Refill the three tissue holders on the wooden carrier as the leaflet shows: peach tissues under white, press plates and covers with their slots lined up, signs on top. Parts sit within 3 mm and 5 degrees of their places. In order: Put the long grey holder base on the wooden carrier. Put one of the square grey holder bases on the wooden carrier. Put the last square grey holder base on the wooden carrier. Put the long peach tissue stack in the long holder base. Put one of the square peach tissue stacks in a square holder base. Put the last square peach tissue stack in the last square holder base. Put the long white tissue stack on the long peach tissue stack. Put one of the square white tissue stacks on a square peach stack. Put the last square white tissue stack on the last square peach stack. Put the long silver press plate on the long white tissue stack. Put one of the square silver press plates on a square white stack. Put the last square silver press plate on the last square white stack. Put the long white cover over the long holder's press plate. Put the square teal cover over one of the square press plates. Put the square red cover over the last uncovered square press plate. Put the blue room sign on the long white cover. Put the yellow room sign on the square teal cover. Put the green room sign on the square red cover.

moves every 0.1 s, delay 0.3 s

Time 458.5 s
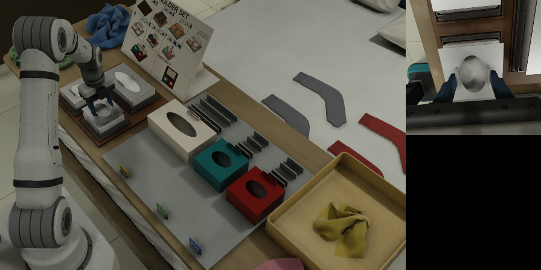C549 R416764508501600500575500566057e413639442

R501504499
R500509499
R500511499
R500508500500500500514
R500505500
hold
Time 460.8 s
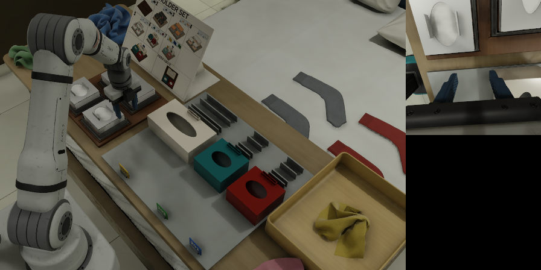C549 R442758497500600500575500566056e426633434

R549496482
R545499484
R532505488
R518510493
R507508498
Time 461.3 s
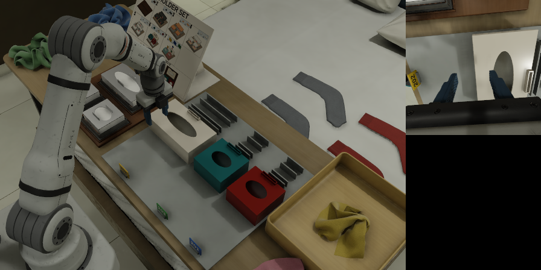C549 R468755487500600500575500566056e439631427

hold
hold
hold
hold
R499507500
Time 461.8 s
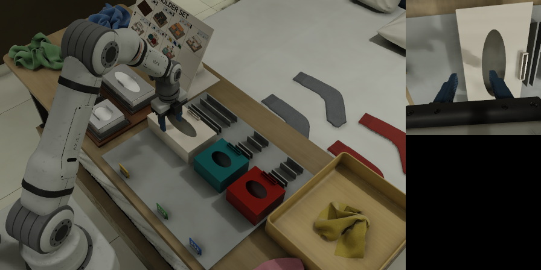C549 R477758484500600500575500566056e444633427

R499514500
R500519500
R500518500
R500516499
R500513500
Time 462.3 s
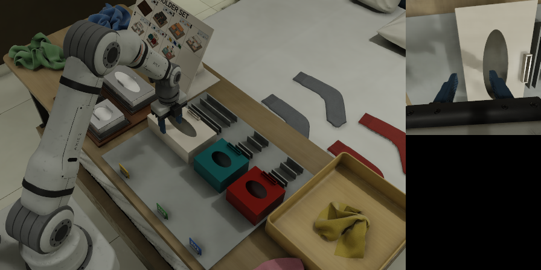C549 R477762484501600500575500566056e445634428

R500508500
R500503500
hold
R500500500500500500473
hold
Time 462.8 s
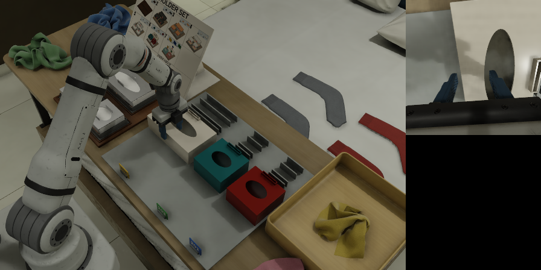C549 R477768484500600500575500566056e447638432

hold
hold
hold
hold
hold
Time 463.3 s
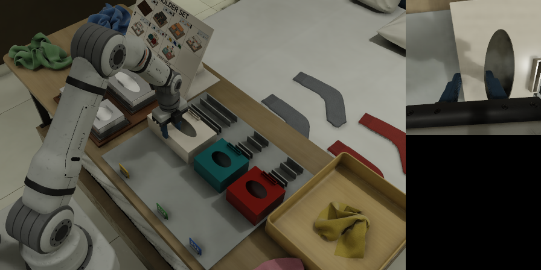C549 R477768484500600500575500566041e447638432

hold
R499489501
R497479503
R489468512
R479464521
R470466532
R465472536
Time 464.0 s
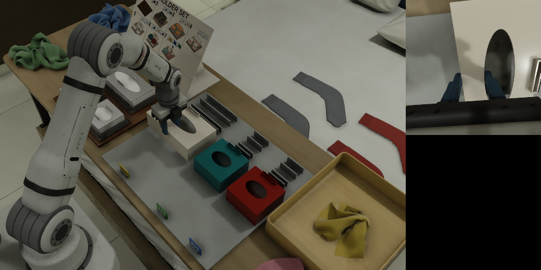C549 R476763485500600499576500566040e446636430

R463479539
R462483541
R461486542
R460489542
R460492542
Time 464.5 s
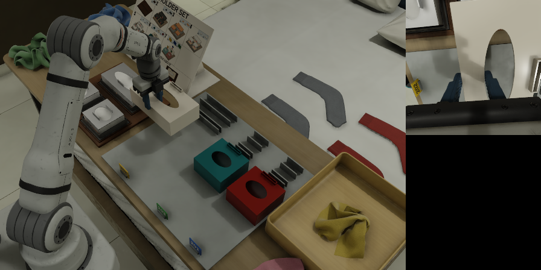C549 R461749502501600499576500565040e436633432

R460495542
R460498542
R460501542
R462504540
R466506536
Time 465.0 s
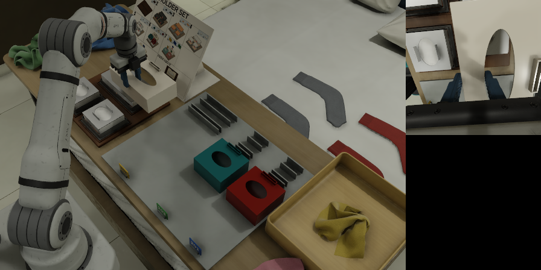C549 R441745524501600499576500565040e426641442

R476510526
R486512515
R495509505
R499503501
hold
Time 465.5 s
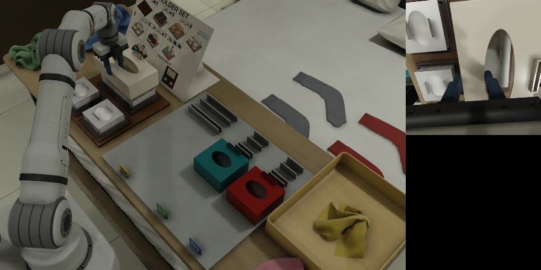C549 R425749541501600499576500566040e418656454

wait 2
R500507500
R500517500
R500525500
R500525500
R500520499
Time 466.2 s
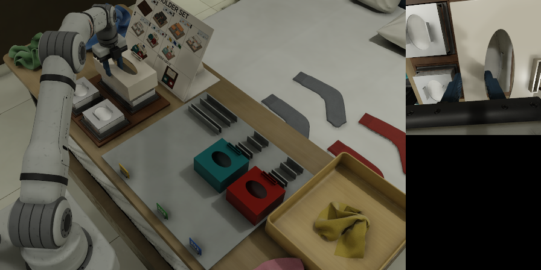C549 R425751542500600500576500565040e417659456

R500516499
R500513500
R500512500500500500514
R500507500
hold
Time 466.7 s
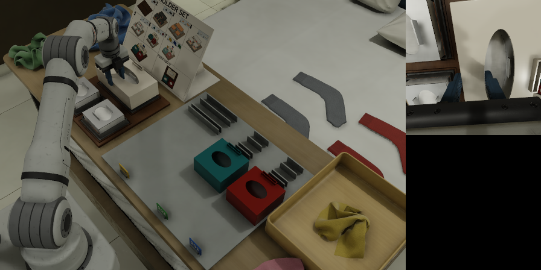C549 R425763542500600500576500565040e418664458

R500500499
hold
hold
hold
hold
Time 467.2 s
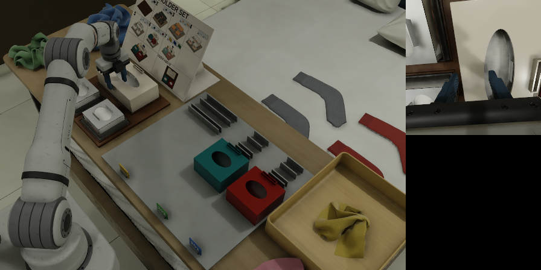C549 R425766542500600500576500566054e418666459

R500490500
R503480497500500500503
R513476485
R526481472
R535488463
R538494459
R539498457
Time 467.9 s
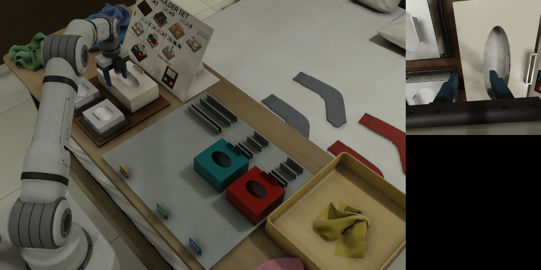C549 R427760540501600500576500566057e419661456

R540498457
R540498457
R539498457
R539498457
R539498457
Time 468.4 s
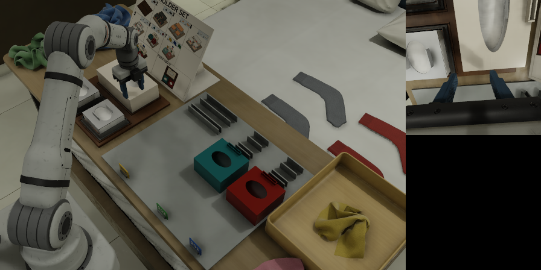C549 R445757519500600500576500566057e428645445

R540498457
R539498457500500499500
R539498457
R539499457
R540498458
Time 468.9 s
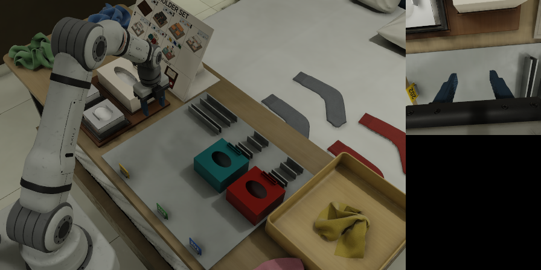C549 R464756497500600500575500566057e438635433

R540498458
R539498457
R539499457
R540498458
R539499458
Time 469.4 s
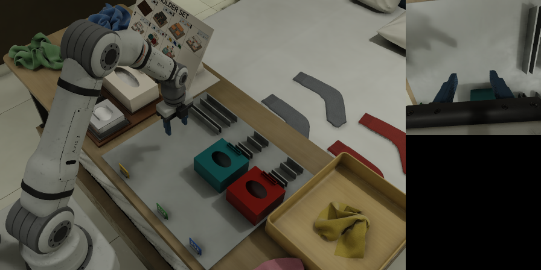C549 R484755475500600500575500566057e447630421

R538500459
R534502463
R524507474
R513511485
R505509494
